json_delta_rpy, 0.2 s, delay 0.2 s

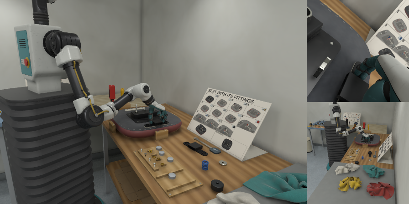R 430 -365 69, 0 0 -100, 92 -38 0, 59, tips 15 10 124, 24 84 125, 7 84 125, -10 42 57, -22 41 52. Base. Camera -408 -1043 473, 74 62 -26, 65 -76 2

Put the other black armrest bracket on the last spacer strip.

{"arm": {"position": {"x": 0.0, "y": -1.0, "z": 8.7}, "grip": 0.66, "thumb": {"thumb_x": -0.1, "thumb_y": 1.2, "thumb_z": 0.0}, "ring": {"ring_x": 0.1, "ring_y": -0.1, "ring_z": 1.8}, "little": {"little_x": -0.9, "little_y": 0.8, "little_z": 0.1}}}
